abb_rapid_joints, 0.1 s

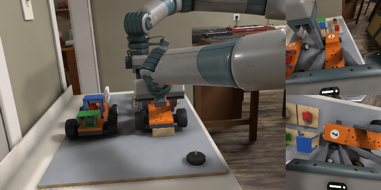R joints 101 41 -111 94 -84 75 -120, 655 -267 49, 2 0 -100, 17 99 0, 40. L joints 83 12 -96 78 -55 45 -55, 614 -189 53, -17 -74 -64, -98 22 1, 66. Torso joints 614. Camera 813 598 343, -18 -94 -29, -98 21 -7
T_ROB_R: MoveAbsJ [101.2,41.0,-110.6,93.8,-83.6,75.5,-119.6], vmax, fine, tool0;
T_ROB_R: g_MoveTo 40.1;
T_ROB_L: MoveAbsJ [83.1,12.0,-95.9,77.9,-55.5,45.1,-55.3], vmax, fine, tool0;
T_ROB_L: g_MoveTo 65.9;
Set_torso [614.3];

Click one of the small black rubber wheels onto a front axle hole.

T_ROB_R: MoveAbsJ [101.3,41.1,-110.5,94.5,-82.8,75.9,-119.4], vmax, fine, tool0;
T_ROB_R: g_MoveTo 0.1;
T_ROB_L: MoveAbsJ [83.7,11.9,-96.6,77.8,-56.4,43.2,-53.2], vmax, fine, tool0;
T_ROB_L: g_MoveTo 55.7;
